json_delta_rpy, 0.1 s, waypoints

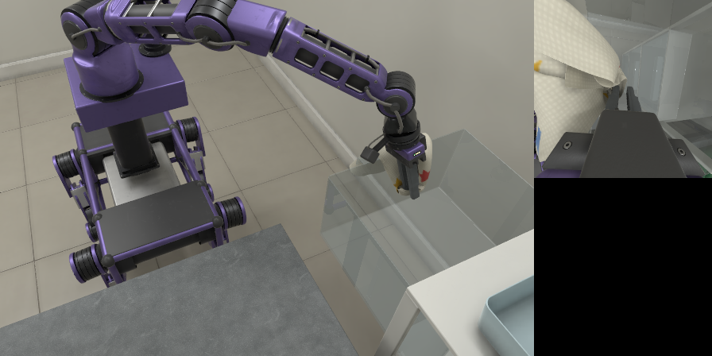R 589 513 811, 25 23 -94, 97 -4 25, 13. Camera 1015 -22 1516, -62 28 -74, 42 91 0

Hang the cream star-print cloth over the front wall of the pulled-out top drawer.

{"arm": {"position": {"x": 7.9, "y": 0.6, "z": 1.0}, "rotation": {"roll": 1.0, "pitch": -0.7, "yaw": 0.0}, "grip": 0.45}}
